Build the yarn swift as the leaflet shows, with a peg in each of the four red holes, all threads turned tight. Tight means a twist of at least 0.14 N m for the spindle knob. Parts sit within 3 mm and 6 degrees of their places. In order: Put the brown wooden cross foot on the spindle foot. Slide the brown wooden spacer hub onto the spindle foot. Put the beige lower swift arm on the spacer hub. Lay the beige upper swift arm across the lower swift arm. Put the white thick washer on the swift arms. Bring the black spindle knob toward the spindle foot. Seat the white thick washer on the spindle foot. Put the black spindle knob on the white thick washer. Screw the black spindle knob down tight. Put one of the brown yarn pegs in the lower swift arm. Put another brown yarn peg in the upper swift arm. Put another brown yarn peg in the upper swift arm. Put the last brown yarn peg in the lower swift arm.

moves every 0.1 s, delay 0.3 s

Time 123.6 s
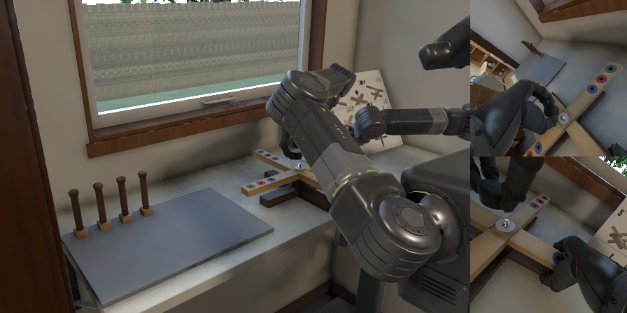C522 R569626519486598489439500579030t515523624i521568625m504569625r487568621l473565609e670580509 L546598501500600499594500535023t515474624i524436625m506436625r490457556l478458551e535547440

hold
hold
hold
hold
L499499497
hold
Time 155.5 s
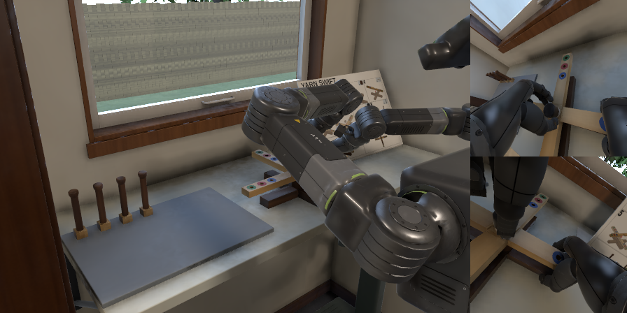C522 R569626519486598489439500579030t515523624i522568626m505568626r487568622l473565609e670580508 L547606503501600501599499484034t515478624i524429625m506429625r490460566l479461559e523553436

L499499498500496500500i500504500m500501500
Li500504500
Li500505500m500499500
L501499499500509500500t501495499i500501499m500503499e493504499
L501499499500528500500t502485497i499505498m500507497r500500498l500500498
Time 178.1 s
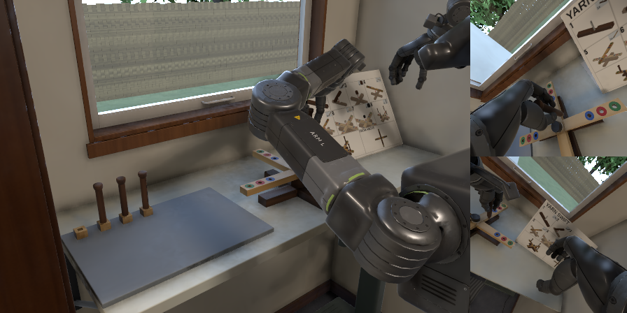C522 R623555523500600500441500581058t515510624i521583625m504583625r488583622l473586609e697556494 L554583513500600499568500427009t516467624i524443625m507442625r490459561l479460555e522550435

L522500510501502500500
L510499504
hold
hold
hold
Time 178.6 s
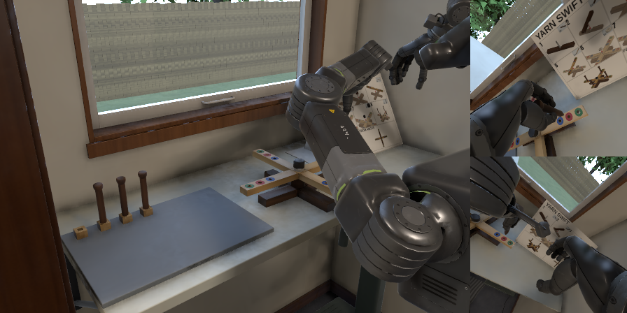C522 R623555523500600500441500581058t515510624i521583625m504583625r488583622l473586609e697556494 L576584524500600500564500423009t516467624i524443625m507442625r490459561l479460555e542549443

hold
hold
L499499497
L498499497
hold
L499499498
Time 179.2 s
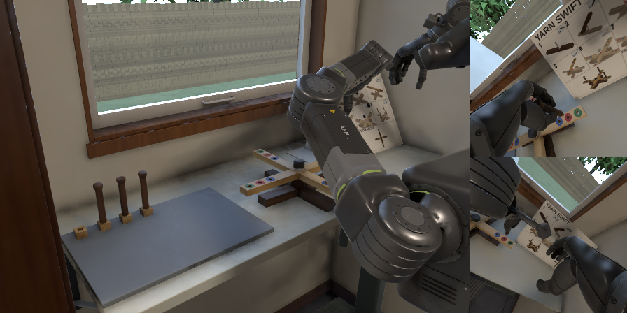C522 R623555523500600500441500581058t515510624i521583625m504583625r488583622l473586609e697556494 L576584524500600500563500423009t516467624i524443625m507442625r490459561l479460555e543549443

hold
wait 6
L500507498
L500516498
L500522498
L499521498
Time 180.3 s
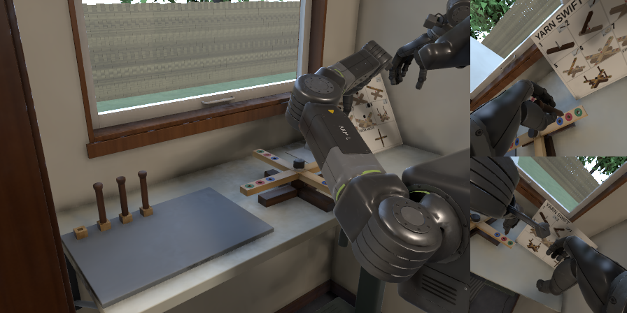C522 R623555523500600500441500581058t515510624i521583625m504583625r488583622l473586609e697556494 L576584524500600500563500423009t516467624i524443625m507442625r490459561l479460555e542549443

L499518498
L499513498e499503501
L500510499e501502501
L500508499
hold
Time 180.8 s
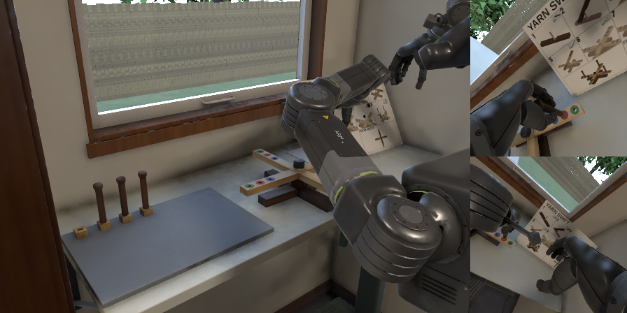C522 R623555523500600500441500581058t515510624i521583625m504583625r488583622l473586609e697556494 L576594524500600500563500423009t516467624i524443625m507442625r490459561l479460555e539554444

hold
hold
hold
hold
L500499498
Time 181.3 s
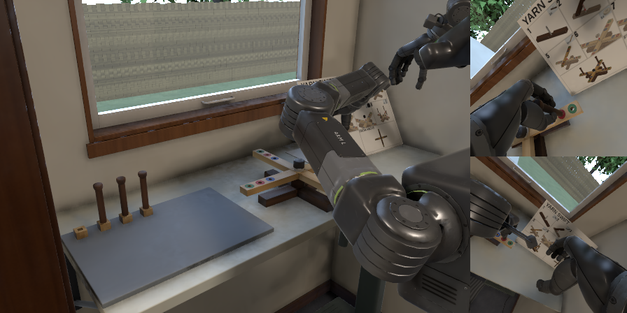C522 R623555523500600500441500581058t515510624i521583625m504583625r488583622l473586609e697556494 L576597524500600500563500423009t516467624i524443625m507442625r490459561l479460555e539555444

L500501498
L500505498t499495499i499501500m500503500
L499506498t499497500m500501500
Lt501500500i500501500m500500499
L499500499t500501500i500499500m500499499
Lt501502500i500498500m500498500
Lt500502500i500497500m500498500
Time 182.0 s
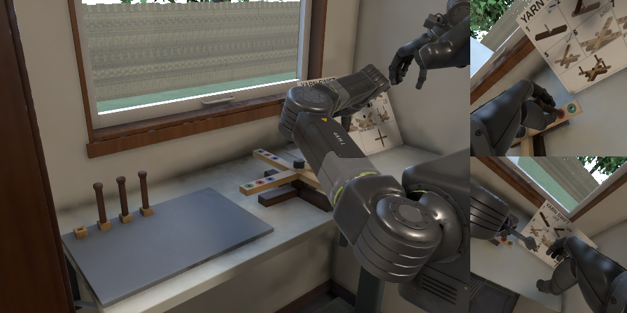C522 R623555523500600500441500581058t515510624i521583625m504583625r488583622l473586609e697556494 L576599523500600500563500423010t515467625i524443625m507442626r490459561l479460555e538556444

Lt500503500i500497500m500497500
Lt500508500i500490500m500491500r500500502l500500501
Lt499506500i500490500m500491500r500501503l500501503
hold
Lr500500502l500501503
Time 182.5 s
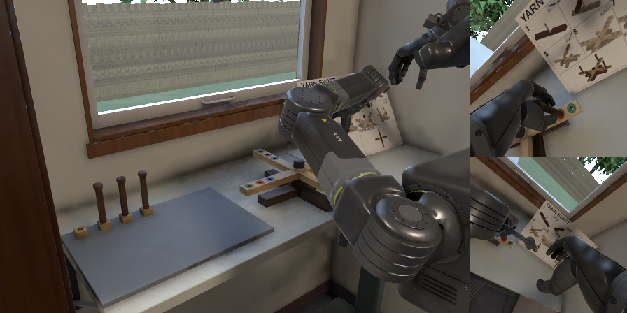C522 R623555523500600500441500581058t515510624i521583625m504583625r488583622l473586609e697556494 L576599524500600500563500423014t516470625i524441625m507440625r490459561l479460555e538556444

Lr500500502
hold
hold
hold
hold
hold
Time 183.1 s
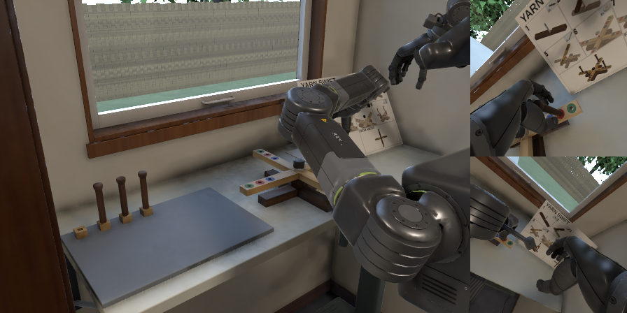C522 R623555523500600500441500581058t515510624i521583625m504583625r488583622l473586609e697556494 L576599524500600500563500423031t515476625i524430625m507431625r490460566l478461559e538556444

L500485498
L500470498
L499454498
L496449496t500502499i500498500m500498500
L480457489500499500500e494479490
L463473481500497500500t500502500e472486484
L449489476500497500500e456493480
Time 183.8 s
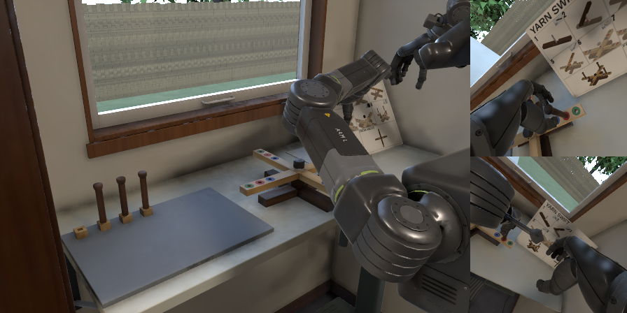C522 R623555523500600500441500581058t515510624i521583625m504583625r488583622l473586609e697556494 L576587523500600500563500423031t515476625i524430625m507430625r490460566l478461559e540552443

L445498473500497500500e452499478
L445502473499496500500e454501475
L446503473499496500500e456503473
L446503473500496500500e457505470
L445503472500497500500e459507469
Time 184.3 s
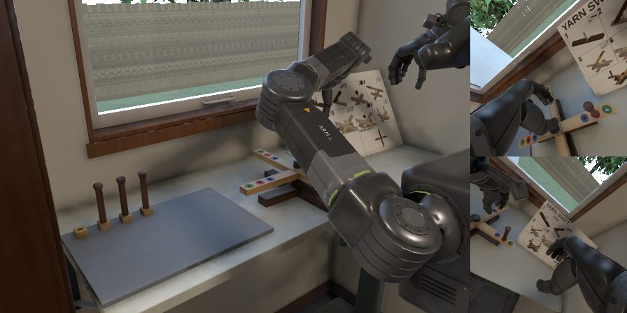C522 R622555523500600500441500581058t515510624i521583625m504583625r488583622l473586609e696556494 L556579514500600500567500425035t515478625i524428626m507429625r490460566l478461559e526546435

L444503472500497500500e463508469
L445502473499496500500e467508468
L445502473499496500500e470507467
L446502473500496500500e472507465
L445503473500497500500
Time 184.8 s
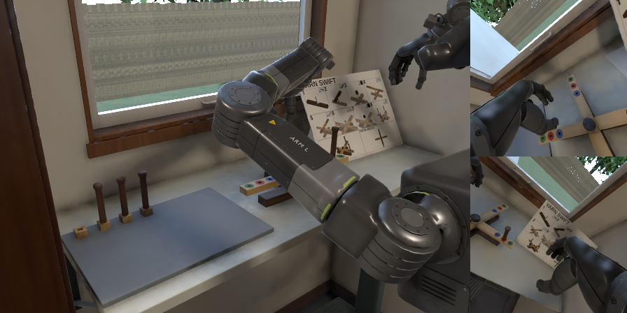C522 R623555523500600500441500581058t515510624i521583625m504583625r488583622l473586609e697556494 L532580503500600500571500429035t515478625i524428626m507429625r490460566l478461559e505548420

L445503473500497500500
L445503473500496500500
L445502473500496500500
L445502473500496500500e485509466
L445503473500496500500e487509467
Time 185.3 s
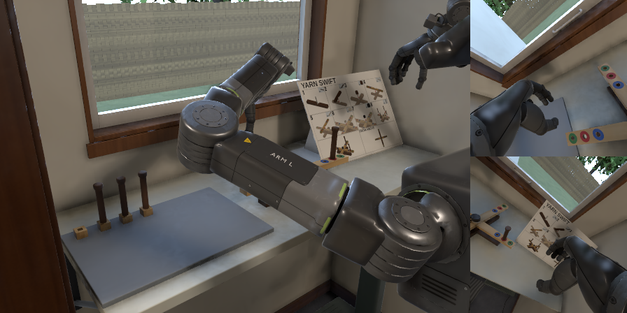C522 R623555523500600500441500581058t515510624i521583625m504583625r488583622l473586609e697556494 L502582489500600500575500434035t515478625i524428626m507429625r490460566l478461559e491553403

L446502473500497501500e489510470
L446502473500497501500e491510473
L446503473500496500500e493508476
L446504473500496500500
L446502474500497500500
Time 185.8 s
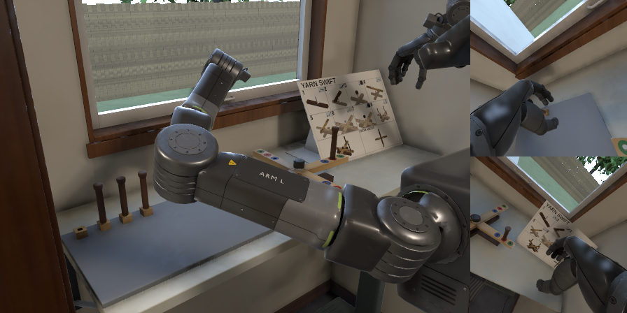C522 R622555523500600500441500581058t515510624i521583625m504583625r488583622l473586609e697556494 L475584476500600500579500439035t515478625i524428626m507429625r490460566l478461559e484558387

L446503473500496500500
L445502473500496501500
L446502473500496501500e499504489
L447503474500497501500e499503492
L450503476501497501500e499502496
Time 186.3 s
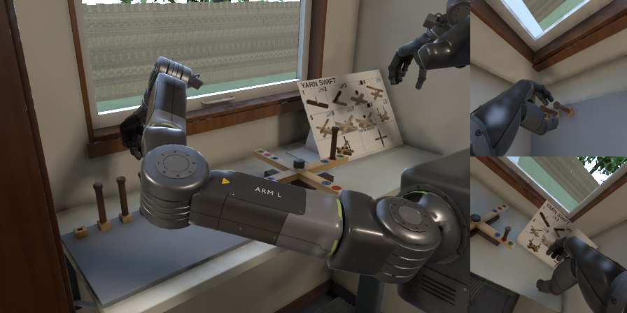C522 R622555523500600500441500581058t515510624i521583625m504583625r488583622l473586609e697556494 L449586464501600500583499444035t515478625i524428626m507429625r490460566l478461559e481563377

L462507481501497500500
L477511487500498500500
L490509494
hold
hold
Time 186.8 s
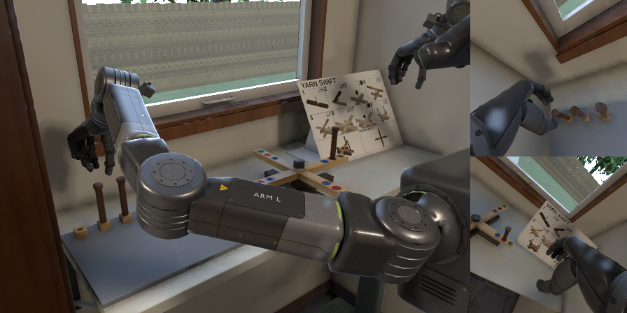C522 R622555523500600500441500581058t515510624i521583625m504583625r488583622l473586609e697556494 L426588453501600500585500448035t515478625i524428626m507429625r490460566l478461559e480564373

L502498500
hold
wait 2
L502498501
L503498501
hold
